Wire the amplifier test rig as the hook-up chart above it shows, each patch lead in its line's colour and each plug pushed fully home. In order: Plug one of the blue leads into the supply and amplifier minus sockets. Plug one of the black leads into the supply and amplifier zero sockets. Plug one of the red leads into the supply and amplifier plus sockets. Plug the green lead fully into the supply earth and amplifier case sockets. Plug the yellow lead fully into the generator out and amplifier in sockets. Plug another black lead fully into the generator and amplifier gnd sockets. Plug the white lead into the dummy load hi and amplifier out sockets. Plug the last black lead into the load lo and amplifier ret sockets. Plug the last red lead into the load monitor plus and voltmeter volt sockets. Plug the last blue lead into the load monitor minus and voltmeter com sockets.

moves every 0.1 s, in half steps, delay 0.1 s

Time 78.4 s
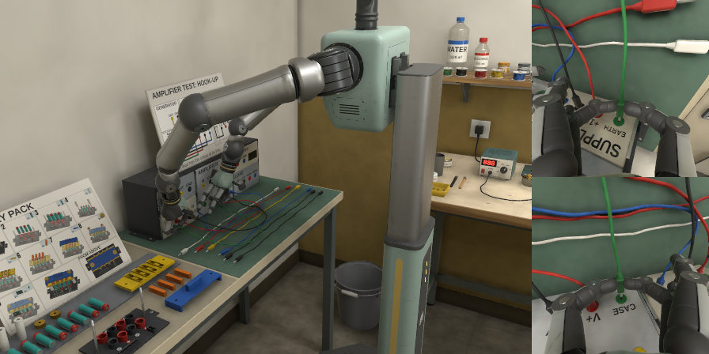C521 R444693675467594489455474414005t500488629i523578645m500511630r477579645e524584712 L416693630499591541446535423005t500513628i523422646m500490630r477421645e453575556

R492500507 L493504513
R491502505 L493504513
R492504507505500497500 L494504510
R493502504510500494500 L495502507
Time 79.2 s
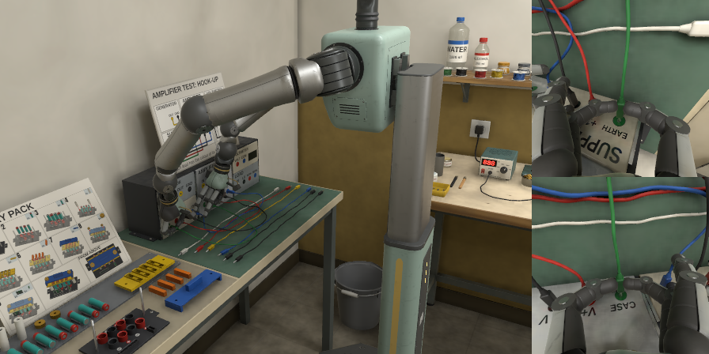C521 R440694676473596502454489412005t500488629i523579645m500511630r477580644e518583700 L413694633499591541447534423005t500513628i523422646m500490630r477421645e453578562

R492502507514502492500t500515490m500478485 L492496507
R492502509t500517488i500498501m500475482 L491498508t500490494m500517489r500501500
Rt500518487i500498501m500473480r500496502 Lt500488493m500520487
Rt500519486m500472478 Lt500486491m500522484
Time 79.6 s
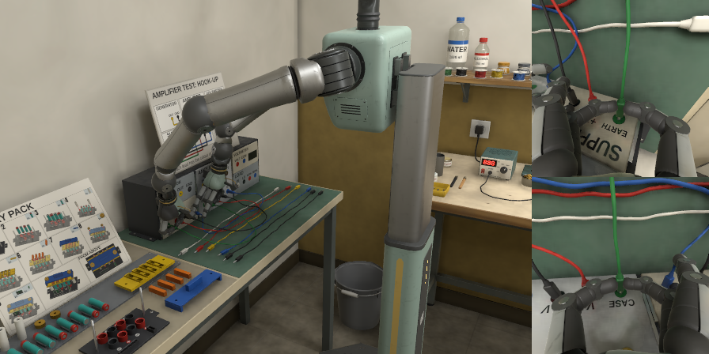C521 R439694677476597505454493412005t500488629i523580644m500511630r477583642e516584695 L411694634499591541447534423005t500513628i523422646m500490630r477422645e454578564

Lt500485490m500525481
Lt500483488m500527478
Lm500528477
Lt500482488
R497502506r500496502 L498498504t500486491m500524483
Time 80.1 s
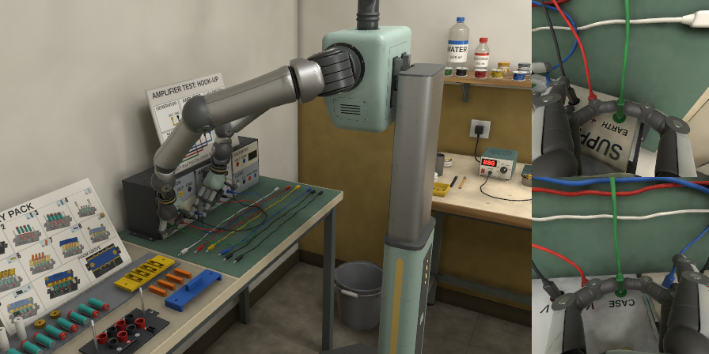C521 R439694677476597506454493412005t500488629i523580644m500511630r477583642e516584695 L411694634499591541447534423005t500512628i523422646m500489630r477422645e454578564

R495502507t500515489i500504498m500477484r500501500 Lt500494497m500510495
Rt500506495i500514492m500490494r500508496 Lt500501500m500501500
Rt500498499i500519488m500502500r500516490 Lm500499500
R498500505t500496500i500519486m500504501 Lt500501500
Rt500496500i500515488m500505501r500511491 L501498502t500501500
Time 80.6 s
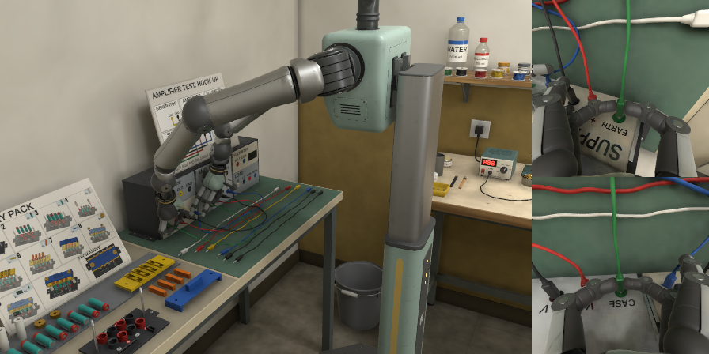C521 R439694677476597506453494412007t500486629i523593637m500512630r477594636e515584693 L411694634499591541446534423008t500514628i523422646m500488631r477422645e453578564

R505498502i500508493r500506495 Lt500503500i500498499m500499499r500499500
Rt500499500i500503498m500501500 L503496501m500498499
R509498500r500504496 L504496500501498502500
R515498494490506506500i500499501r500502498 L512494498500492500500t500500499r500499499
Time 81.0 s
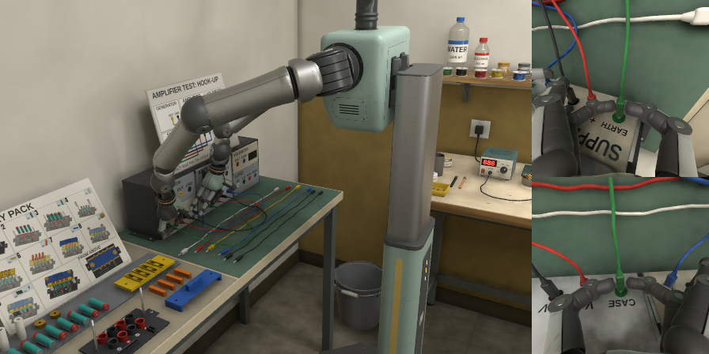C521 R439694677476597507453495412014t500484628i523604628m500515631r477601630e515584694 L411694634499591541446534423012t500516628i523421645m500486630r477422645e453578563

R523496487479510512500 L519494494500488500500t500499500
R523496487484508509500r500503497 L521494493500490500500i500498499r500497498
R521500488493504504500t500501500m500498500r500502498 L524496493t500499501i500477484m500501500r500476485
R515500489t500505500m500495500 L517498493t500496501m500504501
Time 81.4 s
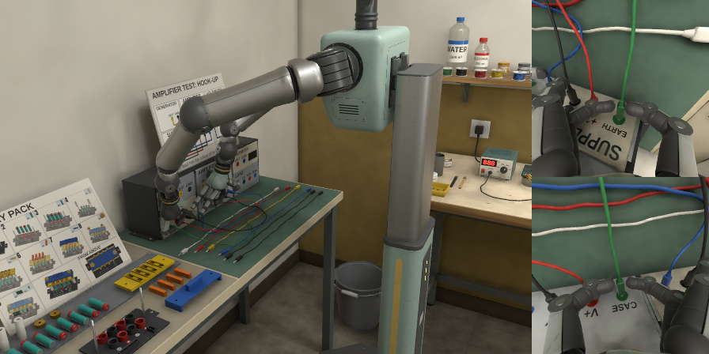C521 R442694675471596499449483416014t500484629i523603629m500515631r477600631e520584704 L414694633497591541451534420012t500516628i523420644m500486630r477419643e454577558

Rm500495500
Rm500495500 Lt500496500m500505500
R501498502t500504500m500495500r500503497 L502498503t500496500m500505500
R499498503m500495500 L500498504t500496500m500506500
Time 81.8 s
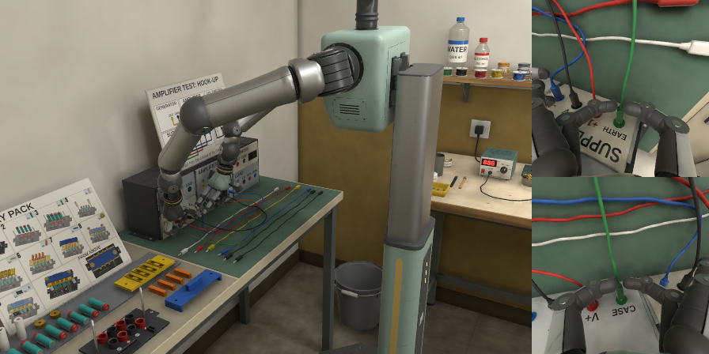C521 R443694674471596498449483416004t500488629i523603629m500510631r477599632e520585705 L415694632497591541451535420004t500512629i523398629m500490631r477398629e454577558

R499498503t500504500m500495500 L498496504t500496500m500505500
R496498505t500504500m500495500 L496496505t500496500m500505500
R491496508t500504500m500495500 L492494509t500496500m500506499
R487494510t500505500m500494499 L486492512t500495500m500507499
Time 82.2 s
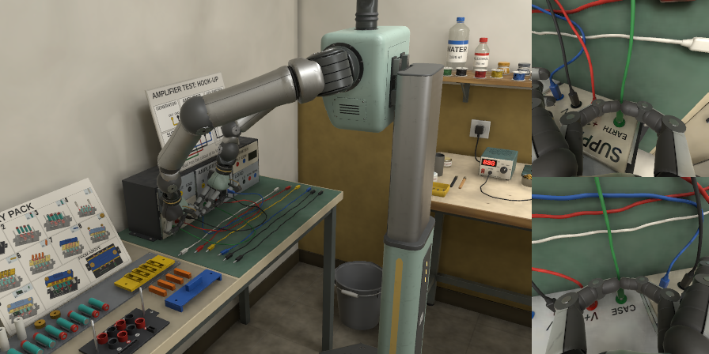C521 R442694675471596498449483416000t500491629i523603629m500505632r477599632e519585703 L415694633497591541451534420000t500509630i523398629m500493632r477397629e454577559

R484494512 L481492515t500497498m500506496r500501500
R479496516t500505499m500495498 L479492519t500494495i500502502m500511492r500503503
R474496519t500506499 L475492521t500491493i500504504m500515489r500506505
R478496517 L477492520t500491494i500506505r500506505
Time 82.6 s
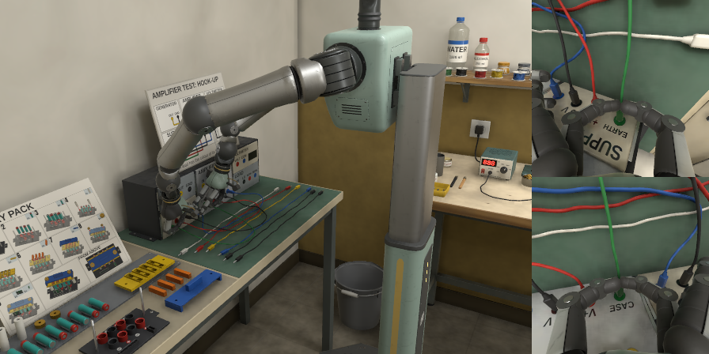C521 R441694675472596498449483416000t500492630i523602629m500505633r477599632e519585701 L414693633497591540452534419000t500509630i523398629m500494632r477399630e454578562

R478496517 Li500506505r500507506
Rt500501498m500495496 Li500506505r500506505
Rt500503497i500498501m500491494r500502498 Li500506505r500504503
Rt500506495i500494505m500487491r500499501 L482492517i500506505
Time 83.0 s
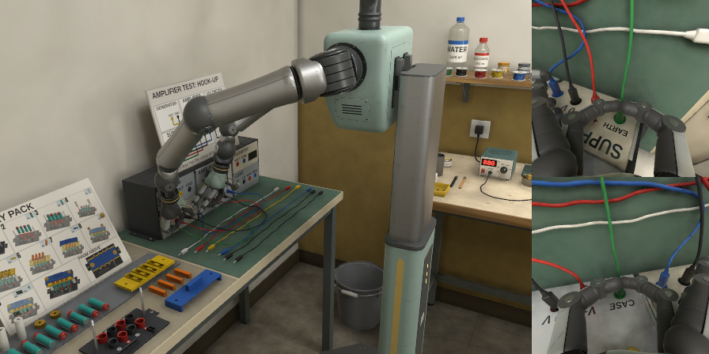C521 R440694675472596498449484416000t500492629i523600631m500505632r477599633e518585700 L413693633498591540452535419000t500509629i523403634m500494632r477409639e454578562

Rt500508495i500494505m500485491r500496503 Li500506505r500502501
R488492511i500495504m500487492e497490502 L486490515t500492495i500504503m500514491e499490510
R504484503t500503498i500499500m500494495r500499500e497482515 L494482510499494503500t500496497i500499499m500507494r500496497
R526474492501508502500t500495499i500505496m500505497r500505496 L505476502499484503500t500503498i500494495m500497497r500491493
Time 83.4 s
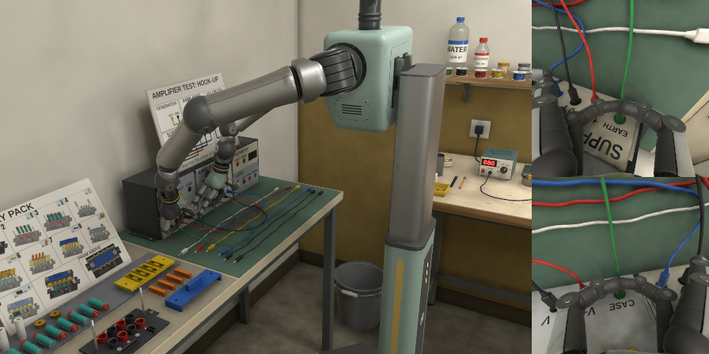C521 R440693675471596498449483416000t500492629i523595635m500504632r477595636e518583702 L413693633497592540452534419000t500509630i523408638m500494632r477412640e453577562

R561464482500522500500t500491501i500508494m500511499r500508494 L519470494497470502500t500507500i500491493m500491499r500490493
R590458484501534497500t500492501 L535468485493458499500t500507500i500491493m500489501r500492494
R607460511501544497500t500494501 L541466479493452499500t500506500m500492501r500493494
R612472540501550497500t500497500e544498565 L542472476493450499500t500503500r500494495
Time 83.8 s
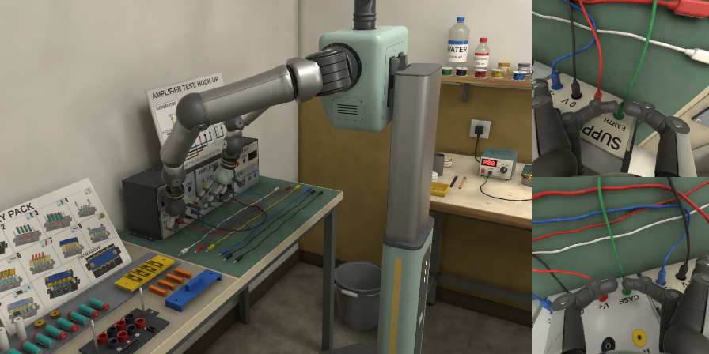C521 R456685675472596506430484431012t500485629i523602629m500514631r477601631e524580716 L419688631486593534478530407011t500516629i523398630m500486631r477401632e453573552

R604488565501550497500r500502498e550502564 L540480477492452498500r500496496
R594498580501550497500e552502560 L538484478492454498500r500496496
R593502587500550496500 L538486478492454498500r500497497
R593500588502550495500 L540486477492452498500e498498508
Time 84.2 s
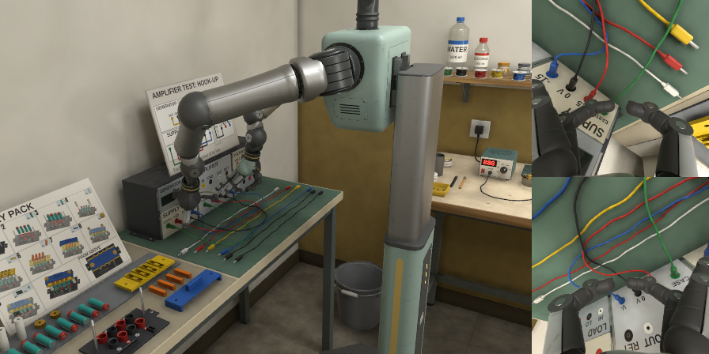C521 R477683691478596515409485462014t500484629i523602629m500515631r477601631e537581730 L427684625478595522513525404014t500517629i523398630m500485631r477400632e454573548

R592500586502550496500 L545488477492452498500r500497498
R594500585501552497500 L545490477492454498500
R595498587500552496500e567494545 L545496477491452496500r500497497
R593498588502550495500e565488542 L545502477489452497500
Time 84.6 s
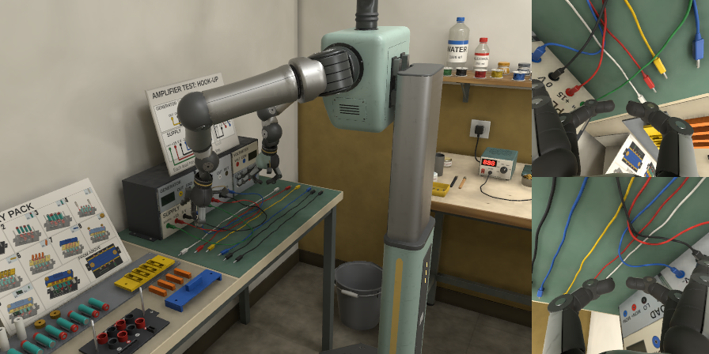C521 R495684708487597522401488495014t500484629i523602629m500515631r477601631e552581742 L435683620475596509543519412014t500517629i523398630m500485631r477399630e454574551

R589502585502550496500e566490536 L541510479490452499500r500499499
R588510586501550497500e571494531 L537518479492452498500
R579522579501546497500 L532528484492452498500
R568534567501540497500 L524536489492454498500
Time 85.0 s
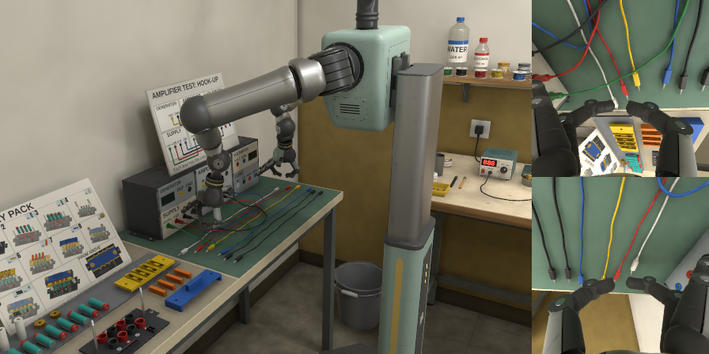C521 R514685728498597525406490532014t500484629i523602629m500515631r477601631e567579749 L443686616477597494572513432014t500517629i523398630m500485631r477397629e454579558

R548542553501532497500 L515540494492456498500
R532544537501522497500 L507536496493464499500
R521538525 L503530498497482499500
R513528515 L501522497500494500500
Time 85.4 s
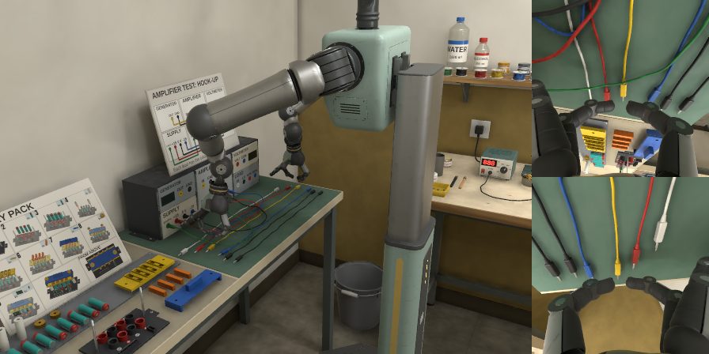C521 R524695739506597525415492551014t500484629i523602629m500515631r477601631e573582750 L446695614482597482589508455014t500517629i523398630m500485631r477397629e456586566

L502510496
R502500499501500502500
hold
hold
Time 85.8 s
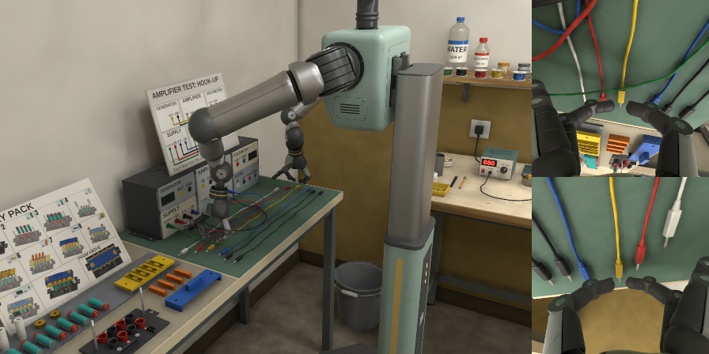C521 R525697740505597525415491551014t500484629i523602629m500515631r477601631e574583750 L446697614482597482589508456014t500517629i523398630m500485631r477397629e457587566

hold
hold
R500498496 L499498498
hold
R500498496
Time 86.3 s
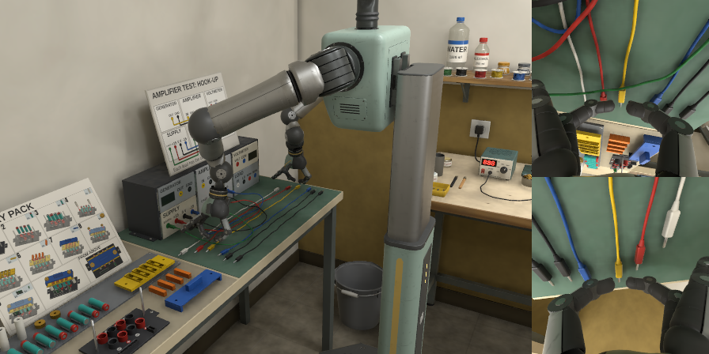C521 R524697740505597525415491551014t500484629i523602629m500515631r477601631e574583749 L446697614482597482589508456014t500517629i523398630m500485631r477397629e457587566

L501498497
hold
hold
R502502499 L499506494e498498505
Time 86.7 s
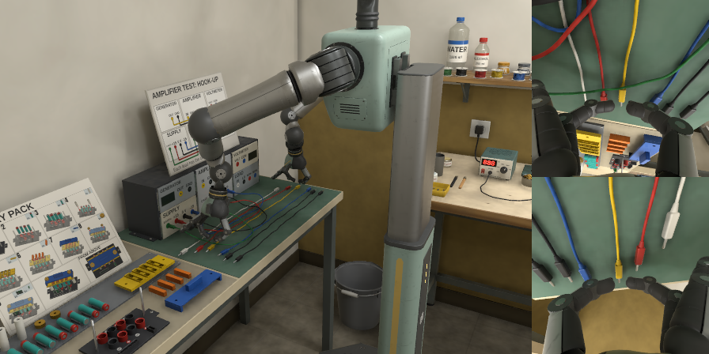C521 R524697740505597525415491551014t500484629i523602629m500515631r477601631e573583749 L446697614482597482589508456014t500517629i523398630m500485631r477397629e456587566

R502506499501502502500 L496516489501500502500
R499510498502504503500 L495526487500500504500
R499512498503506505500 L497532486
R499516498503506505500 L499528489501498502500
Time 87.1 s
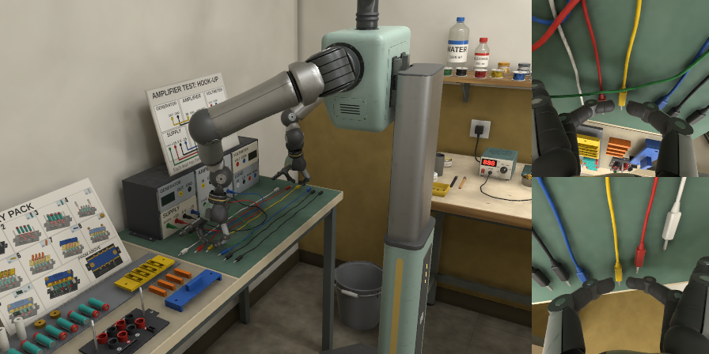C521 R524700740504596526417488554014t500484629i523602629m500515631r477601631e574585749 L444703612480596482589510456014t500517629i523398630m500485631r477397629e457588566

R502516499505506504500e490506494 L500518496
R502514499 L504510502
R499514498 L506506510m500499501
R499512498 L510504517
